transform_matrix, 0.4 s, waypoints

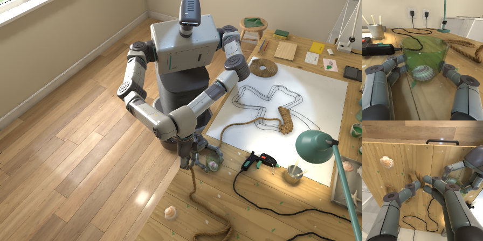R 842 -186 138, 18 2 -98, -76 64 -12, 4, tips 0 -13 147, 12 9 148, -12 8 147. L 816 -64 29, 93 34 -17, 34 -94 0, 62, tips 0 42 146, 12 -40 146, -12 -36 146. Camera 1262 -301 945, -62 14 -77, 26 96 -4
right matrix: -0.627 -0.758 0.177 0.842 -0.768 0.640 0.022 -0.186 -0.130 -0.122 -0.984 0.138; gripper: 0.004; thumb: 0.000 -0.013 0.147; index: 0.012 0.009 0.148; middle: -0.012 0.008 0.147
left matrix: 0.164 0.342 0.925 0.816 0.059 -0.940 0.337 -0.064 0.985 -0.001 -0.175 0.029; gripper: 0.062; thumb: 0.000 0.042 0.146; index: 0.012 -0.040 0.146; middle: -0.012 -0.036 0.146

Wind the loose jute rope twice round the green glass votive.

right matrix: -0.355 -0.897 0.264 0.844 -0.922 0.382 0.057 -0.180 -0.152 -0.223 -0.963 0.190; gripper: 0.000; thumb: 0.000 -0.004 0.144; index: 0.012 0.002 0.146; middle: -0.012 0.002 0.145
left matrix: 0.164 0.342 0.925 0.816 0.059 -0.940 0.337 -0.064 0.985 0.000 -0.175 0.029; gripper: 0.047; thumb: 0.000 0.025 0.143; index: 0.012 -0.027 0.145; middle: -0.012 -0.022 0.144
